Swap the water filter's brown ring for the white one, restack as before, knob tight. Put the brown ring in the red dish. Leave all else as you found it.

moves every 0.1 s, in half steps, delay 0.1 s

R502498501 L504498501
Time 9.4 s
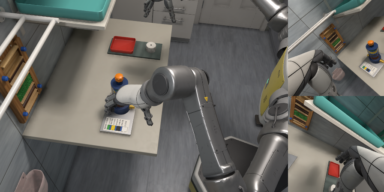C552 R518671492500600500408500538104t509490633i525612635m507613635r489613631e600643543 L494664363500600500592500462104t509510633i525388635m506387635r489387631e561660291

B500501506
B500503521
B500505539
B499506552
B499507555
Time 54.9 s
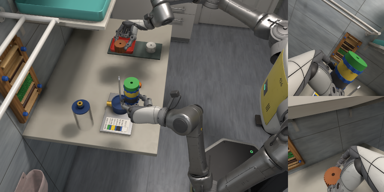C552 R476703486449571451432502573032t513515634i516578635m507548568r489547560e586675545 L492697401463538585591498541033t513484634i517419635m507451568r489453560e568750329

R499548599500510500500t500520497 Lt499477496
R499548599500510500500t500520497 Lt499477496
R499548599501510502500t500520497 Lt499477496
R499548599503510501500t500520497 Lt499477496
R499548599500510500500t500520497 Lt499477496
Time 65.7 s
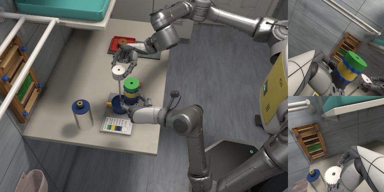C552 R478694435453571447426501568030t513517634i516579635m507548568r489547561e564675518 L492697401463538585591498541033t513484634i517419635m507451568r489453560e568750329

Rt500521496 Lt499477496
Rt500521496 Lt499477496
Rt500521496 Lt499477496
Rt500521496 Lt499477496
Rt500521496 Lt499477496
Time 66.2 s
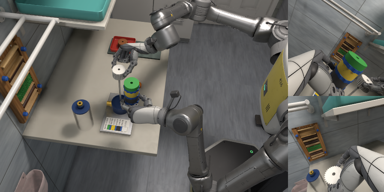C552 R478694436453571447426501568030t513517634i516579635m507548568r489547561e564675518 L492697401463538585591498541033t513484634i517419635m507451568r489453560e568750329

R502500499t500521496 Lt499477496
Rt500521496 Lt499477496
R502500499t500521496 Lt499477496
R502500499t500521496 Lt499477496
Rt499521496 Lt499477496
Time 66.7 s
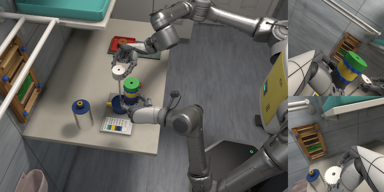C552 R478695435453571447426501568030t513517634i516579635m507548568r489547561e564675518 L492697401463538585591498541033t513484634i517419635m507451568r489453560e568750329

Rt499521496 Lt498477496
Rt499521496 Lt498477496
Rt499521496 Lt498477496
Rt499521496 Lt498477496
Rt499521496 Lt498477496
R503498501497500499500t499521496 Lt498477496
Rt499521496 Lt498477496
R501500502t499521496 Lt498477496
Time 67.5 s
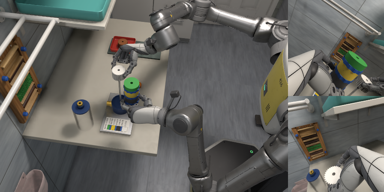C552 R478695435453571447426502568030t513517634i516579635m507548568r489547561e564676518 L492697401463538585591498541033t513484634i517419635m507451568r489453560e568750329

R502504499t499521496 Lt498477496
R502506499t499521496 Lt498477496
R503508501t499521496 Lt498477496
R503508501t499521496 Lt498477496
R504508501t499521496 Lt498477496
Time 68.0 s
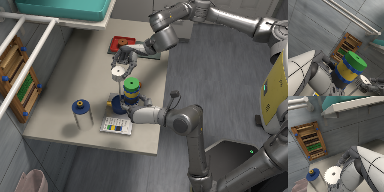C552 R477697435453570446426503568030t513517634i516579635m507548568r489547561e564677518 L492697401463538585591498541033t513484634i517419635m507451568r489453560e568750329

R504508499t499521496 Lt498477496
R503508501t499521496 Lt498477496
R503508501t499521496 Lt498477496
R503508501t499521496 Lt498477496
R502506499t499521496 Lt498477496
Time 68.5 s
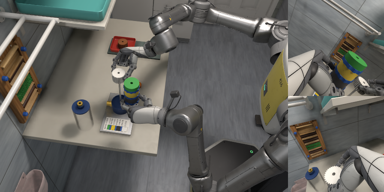C552 R477700435453570446426503568030t513517634i516579635m507548568r489547561e564678518 L492697401463538585591498541033t513484634i517419635m507451568r489453560e568750329

R503506501t498521496 Lt498477496
R504504501t498521496 Lt498477496
Rt498521496 Lt498477496
Rt498521496 Lt498477496
Rt498521496 Lt498477496
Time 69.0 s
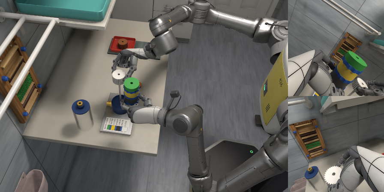C552 R478701435453570446426503568030t513517634i516579635m507548568r489547561e564679519 L492697401463538585591498541033t513484634i517419635m507451568r489453560e568750329

Rt498521496 Lt498477496
R503506501t498521496 Lt498477496
R503520501t498521496 Lt498477496
R503534501t498521496 Lt498477496
R502544499t498521496 Lt498477496
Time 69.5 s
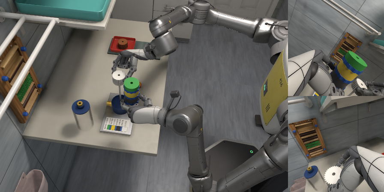C552 R478703435453570447426503568030t513517634i516579635m507548568r489547561e565680519 L492697401463538585591498541033t513484634i517419635m507451568r489453560e568750329

R502548499t498521496 Lt498477496
R504548501t498521496e503538497 Lt498477496
R504548501t498521496 Lt498477496
R503550501t498521496 Lt498477496
R503548501t498521496 Lt498477496
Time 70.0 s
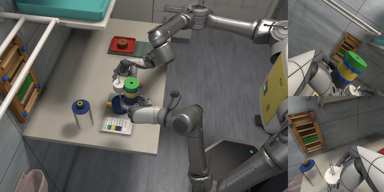C552 R478716435454571446426503568030t513517634i516579635m507548568r489547561e566688519 L492697401463538585591498541033t513484634i517419635m507451568r489453560e568750329

R503548501t498521496 Lt498477496
R502548499t498521496 Lt498477496
R503550501t498521496 Lt498477496
R504548501t497521496 Lt498477496
R503548501t497521496 Lt498477496
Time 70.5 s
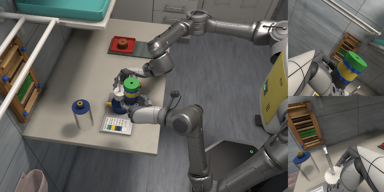C552 R477730435454570446426503568030t513517634i516579635m507548568r489547561e567696518 L492697401463538585591498541033t513484634i517419635m507451568r489453560e568750329

R503540501t497521496 Lt498477495
R503528501t497521496 Lt498477495
R504516499t499510498i502490498 Lt498477496
R502506499t500501500i500499500 Lt498477496
Rt500499500i500501500 Lt498477496
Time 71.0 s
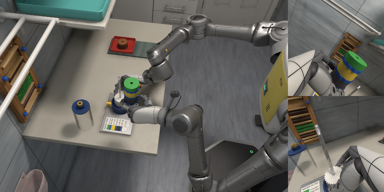C552 R478740435453570446426503568031t513517634i516579635m507548568r489547561e568701518 L492697401463538585591498541033t513484634i517419635m507451568r489453560e568750329

R503498501 Lt498476496
Ri500501500 Lt498476496
Rt500499500i500501500 Lt498476496
R506494505t499496500i500505500m500500501 Lt498476496
R512484511t499492500i500511500m500499506r500498505 Lt498476496
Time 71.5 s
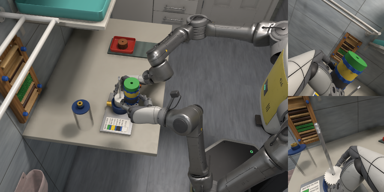C552 R478740435453570446426503568034t513515634i516581635m507548568r489547561e568701518 L492697401463538585591498541033t513484634i517419635m507451568r489453560e569750329

R522468523t498491500i500512500m500498508r500497507 Lt498476495
R534448534t499493500i500510500m500498508r500497507 Lt498476495
R540432540m500500506r500499506 Lt498476495
R540422542t500499500m500501504 Lt498477496
R538418541t500501500 L501496504t498477496
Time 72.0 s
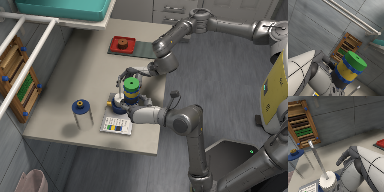C552 R484730442453570447427503568050t511505634i516595635m507546577r489543569e572696526 L492697401463538585591498541033t513484634i517419635m507451568r489453560e569750329

R536414541m500500502 L499496509t498477496
R535414539 L493498519t498477496
R534418535 L489498533t498477495
R528432529 L483498545t498477495
R519452521 L477496553t498477496
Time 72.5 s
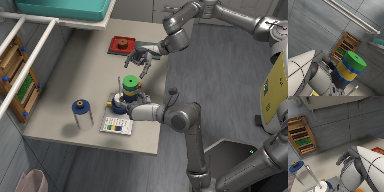C552 R493709452453570447427502568050t511505634i516596635m507547580r489544571e578682537 L490697405463538585591498541033t513484634i517419635m507451568r489453560e567750332

R512474511 L475498560t498477496
R506488505 L475498562t498476496i502520496e474488546
L475496560t498476496
L477496560t498476496
L477498555t498477496
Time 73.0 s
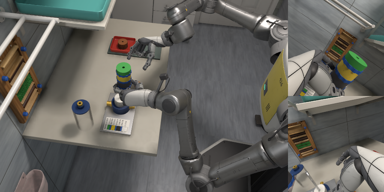C552 R495702456453570446426503568050t511505634i516596635m507547580r489544571e581678540 L483697421463538585591498541033t513484634i517419635m507451568r489453560e560747344

L482498550500500500500t498477496
L486500536t498477496
L492506521t498477496
L497510509t498477496
L501510502t498477496
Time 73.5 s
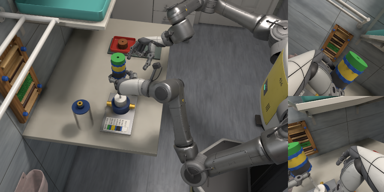C552 R495702456453570446426503568050t511505634i516596635m507547580r489544571e581678540 L478698433463538585591498541033t513484634i517419635m507451568r489453560e557745354

L502508499t498477496
Lt498477496
Lt498477496
Lt498477496
Lt498477496
Lt498477496
R503498497 Lt498477496
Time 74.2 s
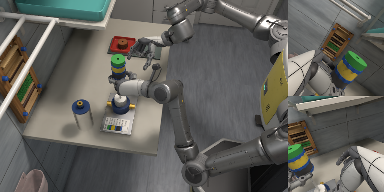C552 R495702456453570446426503568050t511505634i516596635m507547580r489544571e581678540 L478700433463538585591498541033t513484634i517419635m507451568r489453560e558746354

R503498495 L503498495t498477496
Lt498477496
Lt498477496
Lt498477496
Lt498477496
Lt498477496
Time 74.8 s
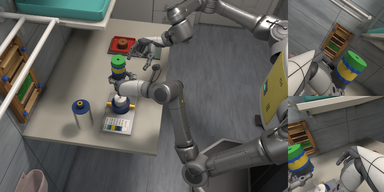C552 R495702455453570446426503568050t511505634i516596635m507547580r489544571e580678539 L478700433463538585591498541033t513484634i517419635m507451568r489453560e558746354

Lt498477496
Lt498477496
L502498499499500498500t498477496
Lt498477496
Lt498477496
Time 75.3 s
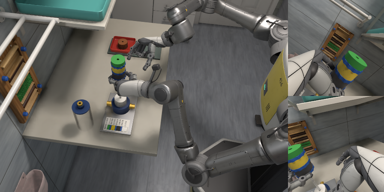C552 R495702455453570446426503568050t511505634i516596635m507547580r489544571e580678539 L478700433463538585591498541033t513484634i517419635m507451568r489453560e558746354

Lt498477496
Lt498477496
L502498499t498477496
Lt498477496
L502500499t498477496
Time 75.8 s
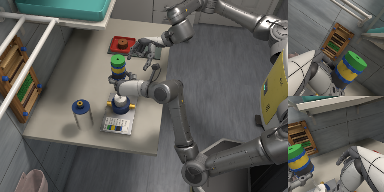C552 R495702455453570446426503568050t511505634i516596635m507547580r489544571e580678539 L478701433463539585591497541033t513484634i517419635m507451568r489453560e558746354

Lt498477496
L503500497t498477496
L503500497t498477496
L502502499t498477496
Lt498477496
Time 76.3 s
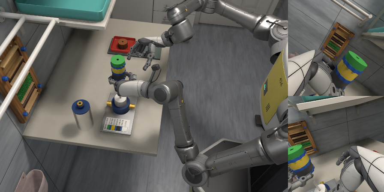C552 R495702455453570446426503568050t511505634i516596635m507547580r489544571e580678539 L478701433463539585591497541033t513484634i517419635m507451568r489453560e558746354

L502500499t498477496
L503500497t498477496e498496492
L503502497t498477496
L501502497t498477496
L502504499t498477496
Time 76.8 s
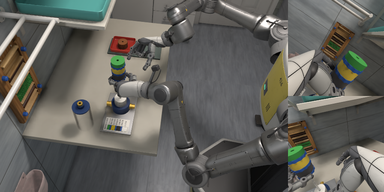C552 R495702455453570446426503568050t511505634i516596635m507547580r489544571e580678539 L478702433463539585591497541033t513484634i517419635m507451568r489453560e559746353

L503504501t498477496
L504506499t498477496
L504506499t498477495
L504506499t498477495
L502504499t498477496
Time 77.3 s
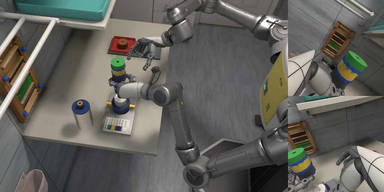C552 R495702455453570446426503568050t511505634i516596635m507547580r489544571e580678539 L478704433463539585591497541033t513484634i517419635m507451568r489453560e560747353

L501504497t498477496
L501502497t498477496
L501502497t498477496
Lt498477496
L504500499t498477496
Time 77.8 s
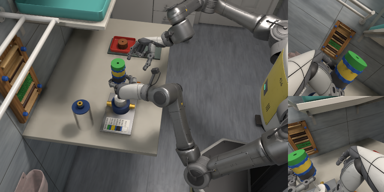C552 R495702455453570446426503568050t511505634i516596635m507547580r489544571e580678539 L478706433463539585591497541033t513484634i517419635m507451568r489453560e561748353

L504500499t498477496
L502500499t498477496
L502500499t498477496
Lt498477496
Lt498477496
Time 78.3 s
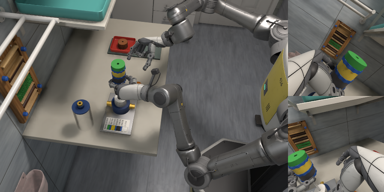C552 R495702455453570446426503568050t511505634i516596635m507547580r489544571e580678539 L478707433463539585591497541033t513484634i517419635m507451568r489453560e561749353

Lt498477496
Lt498477496
Lt498477496
L501498497t498477496
L501504497t498477496
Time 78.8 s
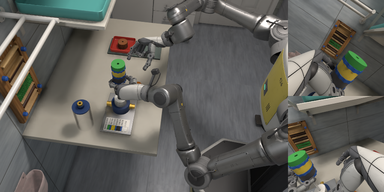C552 R495702455453570446426503568050t511505634i516596635m507547580r489544571e580678539 L478707433463539585591497541033t513484634i517419635m507451568r489453560e561749353

L502510499t498477496
L504518499t498477496
L503522497t498477496
L501524497t498477496
L502524499t498477496
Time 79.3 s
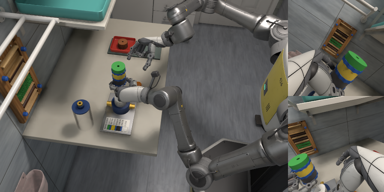C552 R495702455453570446426503568050t511505634i516596635m507547580r489544571e580678539 L478711433463539585591497541033t513484634i517419635m507451568r489453560e564751352

L502524499t498477496
L504524499t498477496e510508493
L504524499t498477496
L501522497t498477496
L501524497t498477496
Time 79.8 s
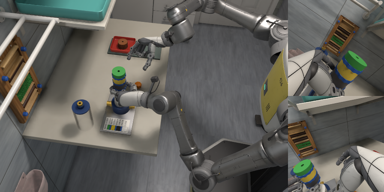C552 R495702455453570446426503568050t511505634i516596635m507547580r489544571e580678539 L478718433463539585591497541033t513484634i517419635m507451568r489453560e567754351

L502524499t498477496
L502522499t498477496
L504522499t498477496
L504524499t498477496
L502526499t498477496
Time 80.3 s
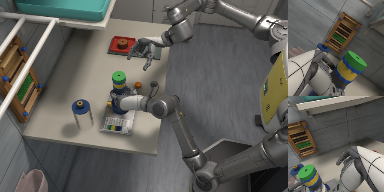C552 R495702455453570446426503568050t511505634i516596635m507547580r489544571e580678539 L478725433463539585591497541033t513484634i517419635m507451568r489453560e571757350

L502530499t498477496
L501534497t498477496e513508494
L501532497t498477496
L501526497t498477496
L504518499t498477496
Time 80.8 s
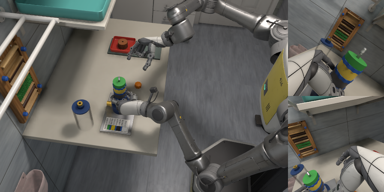C552 R495702455453570446426503568050t511505634i516596635m507547580r489544571e580678539 L478733433463539585591497541033t513484634i517419635m507451568r489453560e575759350

L502510499t498482497i502516497
L502504499t499494499i500505499
R502500499502498499500t500501500i500498500 L502502499t500501500i500499500
R503506501506496498500t501505500i500495500
R501514504510492497500t501508500i500492500 Lt500501500
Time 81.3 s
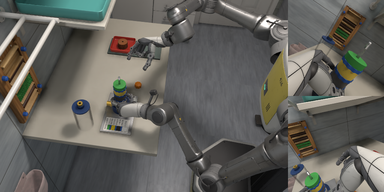C552 R495703455454571446426503567049t511506634i516596635m507547580r489544571e580678539 L478737433463539585591497541035t513485634i516417635m507451568r489453560e577761350

R500528508515486495500t501510500i500490500 Li500499500
R500542513521480493500t500504500i500495500 L503498497t500503500i500498500
R501548516524478490500t500503500i500496500 L507492487t499506500i500492500m500501504r500501503
R501550516526476490500t500502500 L512486471t499508500i500490500m500501506r500501506
R500550515527476492500 L521476447t499509500i500489500m500500506r500501506
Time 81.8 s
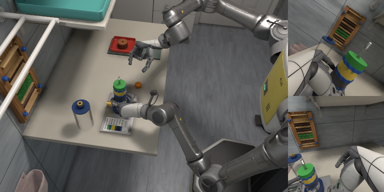C552 R496712458465581453417497556035t513514634i516585635m507547580r489544571e582678541 L478736432463539585591497541040t512488634i517413636m507452568r489454561e578761349

R502550512527476492500t500502500 L522468428t499509500i500490500m500500507r500501506e504494438
R502550512528476489500t500501500i501497500 L495472424503500501500t499510500i500490500m500500506r500501505e494486435
R500552513528476489500t500507499i501490499m500500498r500500499 L463482428506502505500t499506500m500501505r500502504e489480445
R498552515526476490500t500501500i500501500m499500500r500500501 L436492430508502506500e482476455
R500552515526476490500i500503500 L424494432510500505500e477474461
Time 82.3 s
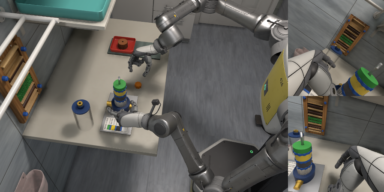C552 R496727463482593469406494535029t513518634i517580635m507547580r489544571e581678540 L477730415463536585591498540062t510503634i516396636m507453579r489456570e578759335

R502552514526476490500m500500501 L420494433511498507500e473472467
R502550514527476492500 L420494433511498507500e470468472
R502550514527476492500 L423494434511500507500e469468476
R502548512524478490500 L429496440508500506500e469466480
R503536510518482492500 L446496454506498505500e473472487
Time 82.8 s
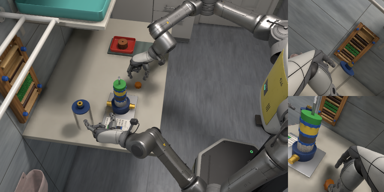C552 R496742468496599490401497512031t513518634i517583635m507547580r489544572e579680538 L456729398462526589592499540062t510503634i517396636m507453580r489457571e571751325

R502522508511488496500 L466496471505498503500e481482493
R503508503 L486496488e488492502
hold
hold
hold
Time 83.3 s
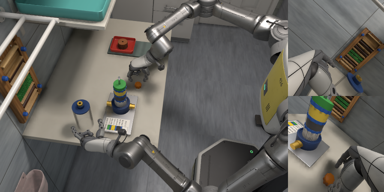C552 R497747470500600500400500502031t513518634i517583635m507547580r489544572e577680536 L447728391461522589592499540062t510503634i517396636m507453580r489457571e568746322

hold
hold
L503498501
R503498501 L501498504
hold
R503500501502500499500 L503498501
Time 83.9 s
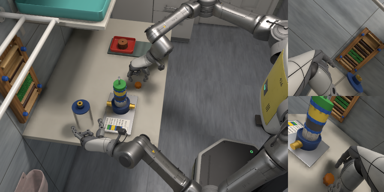C552 R497747470500600500400500502031t513518634i517583635m507547580r489544572e577680536 L447729391461522589592499540062t510503634i517396636m507453580r489457571e568747323

hold
R502498499
R502502499 L500500506
R503514501 L495502516
R503524503 L486506536
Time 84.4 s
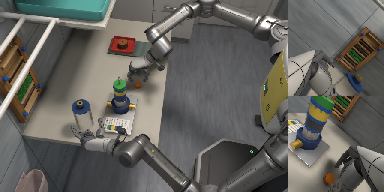C552 R497748470500600500400500502031t513518634i517583635m507547580r489544572e577681536 L447729392461522589592499540062t510503634i517396636m507453580r489457571e567747323

R503528503 L476512558
R503526501t501504500i500497500 L475514562498500501500
R503524501t501508500i499493500 L480510550
R504516499t502511500i500490500 L488506535t501497500i500503500
R503506497t502511500i500489500 L491502526t501494500i500507500
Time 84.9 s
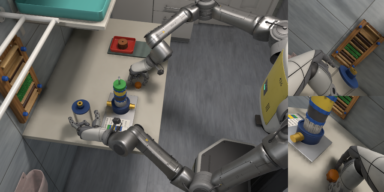C552 R497756471501600500400501502023t514523634i516579635m507547580r489544572e577684535 L441732405461523589592500540062t510503634i517396636m507453580r489457571e563747336

Rt500501500i500498500 L496500514t502491500i500509500
R502498499t500504499i501494499m500500499r500500499 L500498506t502490500i500510500
Rt501512496i502487496m500500497r500500497 Lt502490500i500510500
Rt501519494i502481494m500500496 L502498499t500499500i500501500
Rt501518495r500500497 Lt500494500i500506500m500500499r500499499
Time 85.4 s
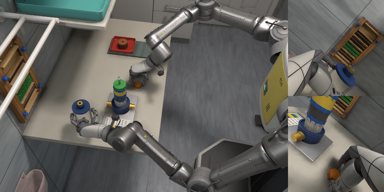C552 R497756470500600500400500502015t515529634i517572635m507547578r489544570e577685535 L440733408461523589592500540046t512492634i516407636m507453580r489457571e561747340

Rt501519495i502482495m500500497r500500497 Lt500486500i501514500m500500496r500500497
Rt501519495m500500497r500500497 Lt501480499i501520499
Rt501519495m500500497r500500497 Lt500481499m500500497r500500497
Rt501518495m500500497r500501497 Lt501479498i501520498m500500497r500500497
Rt501518495m500500497r500501497 Lt501479498m500500497r500500497
